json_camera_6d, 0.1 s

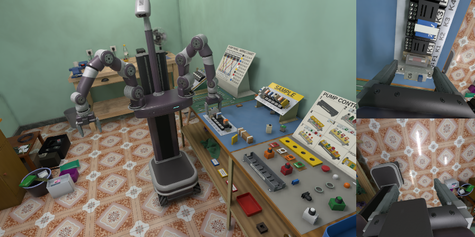R -522 82 1224, 10 86 51, -94 24 -22, 94. L 257 -52 1479, 11 86 51, -95 24 -21, 90. Base. Camera 776, -10 -86 -51
{"right": {"position": [-0.522, 0.082, 1.224], "rotation": [0.314, 0.457, -0.832, -0.944, 0.245, -0.222], "gripper": 0.094}, "left": {"position": [0.257, -0.052, 1.479], "rotation": [0.301, 0.457, -0.837, -0.947, 0.243, -0.209], "gripper": 0.090}, "base": [0.000, 0.000, 0.000]}

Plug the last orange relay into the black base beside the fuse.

{"right": {"position": [-0.522, 0.082, 1.224], "rotation": [0.314, 0.456, -0.833, -0.944, 0.244, -0.222], "gripper": 0.094}, "left": {"position": [0.257, -0.068, 1.470], "rotation": [0.297, 0.458, -0.838, -0.949, 0.241, -0.205], "gripper": 0.090}, "base": [0.000, 0.000, 0.000]}
